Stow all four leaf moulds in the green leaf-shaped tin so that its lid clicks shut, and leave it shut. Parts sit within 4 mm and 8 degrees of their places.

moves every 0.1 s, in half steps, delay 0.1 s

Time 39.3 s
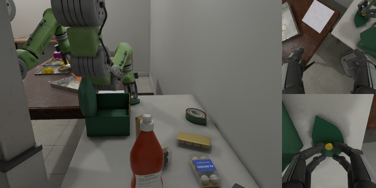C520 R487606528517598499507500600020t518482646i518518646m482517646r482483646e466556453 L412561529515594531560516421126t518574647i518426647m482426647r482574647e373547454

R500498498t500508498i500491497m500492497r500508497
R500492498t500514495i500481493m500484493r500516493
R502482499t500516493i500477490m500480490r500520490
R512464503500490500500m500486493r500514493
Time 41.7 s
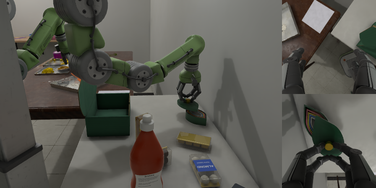C520 R554591488499598518400500491016t518484646i518516646m482506642r482495643e495547432 L412561529515594531560516421126t518574647i518426647m482426647r482574647e373547454

R501496496
hold
hold
hold
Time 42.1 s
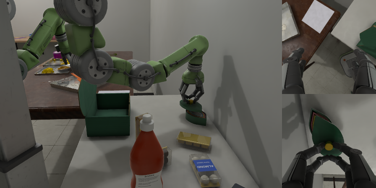C520 R556591487498599517401500487016t518484646i518516646m482506642r482495643e496547432 L412561529515594531560516421126t518574647i518426647m482426647r482574647e373547454

hold
R498498500
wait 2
R503500495500500498500
R509504488
R520508478499500498500
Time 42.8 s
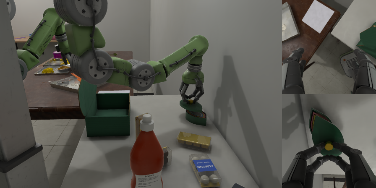C520 R556592487498599517401500487016t518484646i518516646m482506642r482495643e496547432 L412561529515594531560516421126t518574647i518426647m482426647r482574647e373547454

R525512473499500498500
R520516478499500498500
R512518486
R504518493500500498500
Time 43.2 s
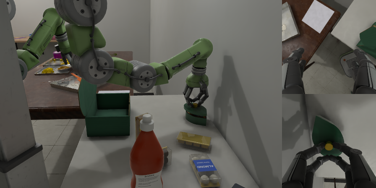C520 R561594482499599516401502487016t518484646i518516646m482506642r482495643e497547431 L412561529515594531560516421126t518574647i518426647m482426647r482574647e373547454

R499516498
R496514499
R496516499
R498516500
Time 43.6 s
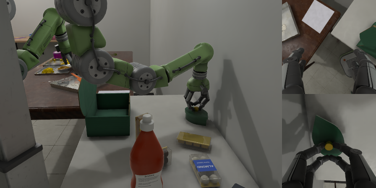C520 R561598482500599516401502487016t518484646i518516646m482506642r482495643e497549430 L412561529515594531560516421126t518574647i518426647m482426647r482574647e373547454

R498522501
R498526501
R498528501
hold
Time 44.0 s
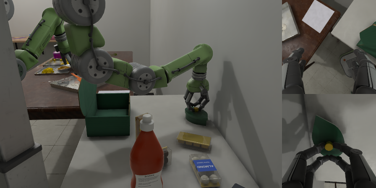C520 R561599482501599516401503487016t519484646i518516645m482506642r482495643e497549431 L411561529515594531560516421126t518574647i518426647m482426647r482574647e373547454

hold
R498524500
R497518497
R497510497
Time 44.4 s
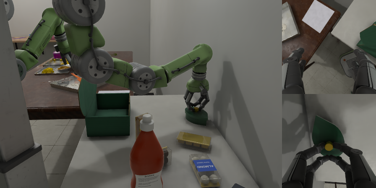C520 R562599482501599516401504487016t518485646i518516645m482506642r482495643e497549431 L411561529515594531560516421126t518574647i518426647m482426647r482574647e373547454

R497502497
R497494497
R497490497
R497488497
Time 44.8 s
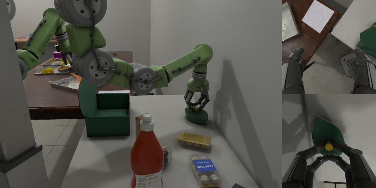C520 R562599482500599516401502487016t518485646i518516646m482506642r482495643e497549431 L412561529515594531560516421126t518574647i518426647m482426647r482574647e373547454

R497488497
hold
hold
hold
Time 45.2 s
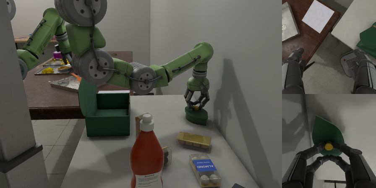C520 R561597482500599516401502487016t518484646i518516646m482506642r482495643e497549430 L412561529515594531560516421126t518574647i518426647m482426647r482574647e373547454

R498492500
R498486500
R498484500500500498500
R498486500
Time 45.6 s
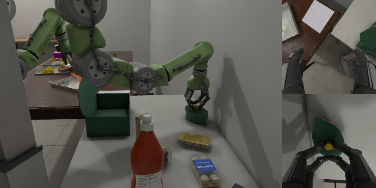C520 R561596482500599516401502487016t518484646i518516646m482506642r482495643e497548430 L412561529515594531560516421126t518574647i518426647m482426647r482574647e373547454

R498492500
R498502500
R498510500
R498512500
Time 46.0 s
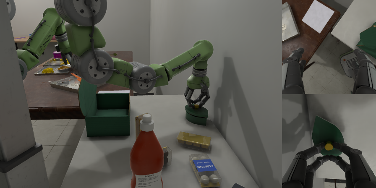C520 R561596482501599517401503487016t518484646i518516646m482506642r482495643e497548430 L412561529515594531560516421126t518574647i518426647m482426647r482574647e373547454

R498514500
R499516498
R498516500
R498516500
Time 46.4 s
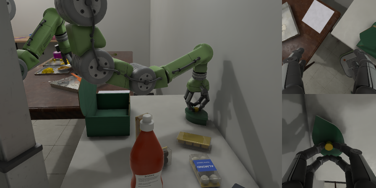C520 R562599482501599517401503487016t518485646i518516646m482506642r482495643e497549430 L412561529515594531560516421126t518574647i518426647m482426647r482574647e373547454

R496522499
R498530500
R498534500
R498536500500500502500
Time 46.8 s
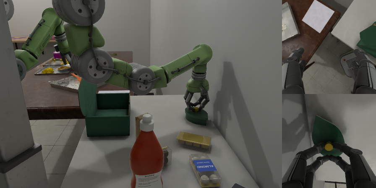C520 R562599482502599517401504487016t518485646i518516645m482506642r482495643e497550431 L411561529516594531560516421126t518574647i518426647m482426647r482574647e373547454

hold
R498536500
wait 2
R498528500
R498524500
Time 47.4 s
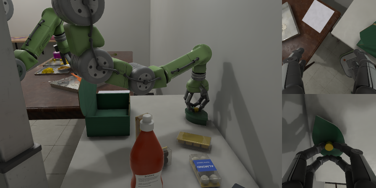C520 R562600482503599516401505487016t518485646i518517645m482506642r482495643e497550431 L411561529516594531560516421126t518574647i518426647m482426647r482574647e373547454

R498514500
R497502497
R497494497
R497488497
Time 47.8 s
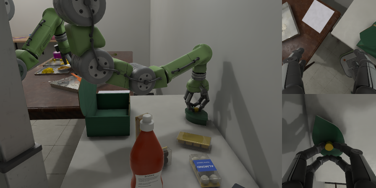C520 R562599482501599516401504487016t519485646i518516645m482506642r482495643e497550431 L412561529515594531560516421126t518574647i518426647m482426647r482574647e373547454

R497486497
R497486497
R497490497
hold
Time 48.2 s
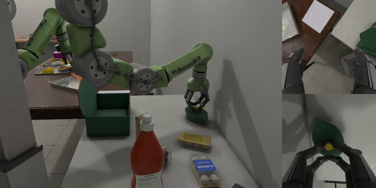C520 R561598482501599516401503487016t519484646i518516646m482506642r482495643e497549430 L412561529515594531560516421126t518574647i518426647m482426647r482574647e373547454

hold
hold
hold
R498496500
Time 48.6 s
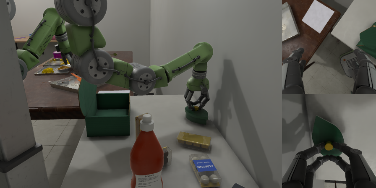C520 R561598482501599517401503487016t519484646i518516646m482506642r482495643e497549430 L412561529515594531560516421126t518574647i518426647m482426647r482574647e373547454

hold
R498500500
R498504500
R498506500
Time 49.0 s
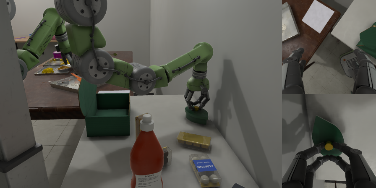C520 R562598482501599516401503487016t519484646i518516646m482506642r482495643e497549430 L412561529515594531560516421126t518574647i518426647m482426647r482574647e373547454

R496506499t500512495i500484493m500491496r500509496
Rt500503499i500495499m500497499r500503499
Rt500499500i500501500m500501500r500499500
Rt500499500i500501500m500501500r500499500
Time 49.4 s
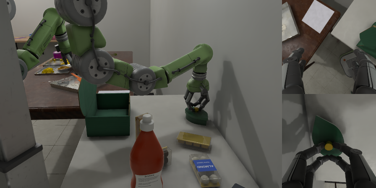C520 R562599482501599517401503487017t519483647i518516646m482506643r482494643e497550430 L412561529515594531560516421126t518574647i518426647m482426647r482574647e373547454

Rt500499500i500502500m500502500r500498500
R499500498t500498500i500503500m500502500r500498500
Rt500495500i500505500m500508501r500491501
Ri500507500m500510502r500489502
Rt500498500i500507501m500510503r500489503
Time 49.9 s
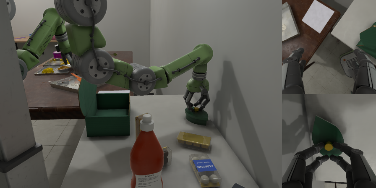C520 R562599482501599516401503487023t519480647i518519646m482510643r482491643e497550430 L412561529515594531560516421126t518574647i518426647m482426647r482574647e373547454

Ri500506500m500508502r500492502
R498498500t500498500i500508501m500508502r500493502
R498492500t500492500i500514501m500511501r500489501
R496484499t500487499i500520500m500515500r500486500
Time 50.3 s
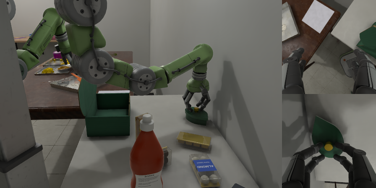C520 R562599482501599516401503487032t519477647i518525646m482521646r482479646e497550430 L412561529515594531560516421126t518574647i518426647m482426647r482574647e373547454

R493470496i500512500m500512500r500488500
R490454491t500494500i500502500
R479442485i500496500
R467438476
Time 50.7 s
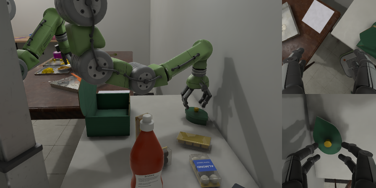C520 R561594481501599517401503487059t519465646i518540646m482534646r482466647e496548430 L412561529515594531560516421126t518574647i518426647m482426647r482574647e373547454

R458434469i500497500
R454434468
R456436469
R461444472
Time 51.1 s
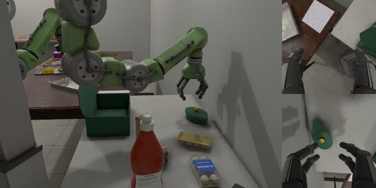C520 R553581476502599517401504487056t519464647i518536647m482535646r482465647e491545426 L412561529515594531560516421126t518574647i518426647m482426647r482574647e373547454

R474460481
R484476488
R493490494
hold
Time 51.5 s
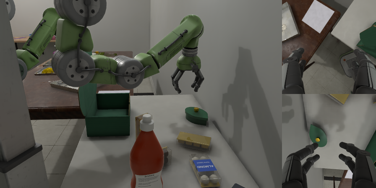C520 R548572471502599517401504487055t519464647i518536647m482535646r482465647e487541424 L412561529515594531560516421126t518574647i518426647m482426647r482574647e373547454

hold
hold
hold
hold
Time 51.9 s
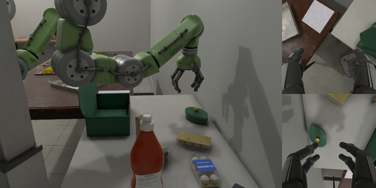C520 R548572471501599516401503487055t519464647i518535647m482535646r482465647e487541424 L412561529515594531560516421126t518574647i518426647m482426647r482574647e373547454

hold
hold
hold
hold
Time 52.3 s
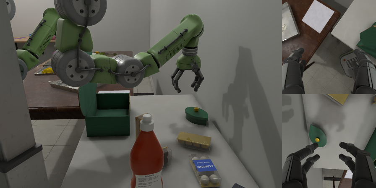C520 R547572471501599516401503487055t519464647i518535647m482535646r482465647e487541424 L412561529515594531560516421126t518574647i518426647m482426647r482574647e373547454

hold
hold
hold
hold
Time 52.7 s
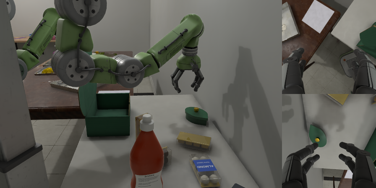C520 R548572471501599516401503487055t519464647i518535647m482535646r482465647e487541424 L412561529515594531560516421126t518574647i518426647m482426647r482574647e373547454

done
